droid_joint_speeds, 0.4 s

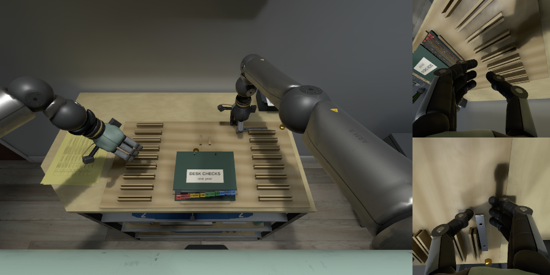R joints 73 0 -91 18 -74 -4 107, 669 -140 30, 0 0 -100, 100 1 0, 29, tips 0 -24 145, 23 22 147, 0 22 147, -23 22 147. L joints 50 65 -56 114 -74 -6 2, 477 259 148, 14 -34 -93, 64 75 -18, 17, tips 0 18 145, 23 -16 146, 0 -16 147, -23 -16 146. Torso joints 828. Base. Head 0 55. Camera 128 3 723, 57 0 -82, 0 -100 0

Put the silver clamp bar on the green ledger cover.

[-0.02, 0.28, 0.10, 0.42, -0.01, -0.14, 0.05, 0.77, 0.000, 0.000, 0.000, 0.000, 0.000, 0.000, 0.000, 0.000, 0.000, 0.000, 0.000, 0.000, 0.00, 0.00, 0.00, 0.00, 0.00, 0.00, 0.00, 0.87, 0.000, 0.000, 0.000, 0.000, 0.000, 0.000, 0.000, 0.000, 0.000, 0.000, 0.000, 0.000, 0.000, 0.000, 0.000, 0.000, 0.00, 0.00]
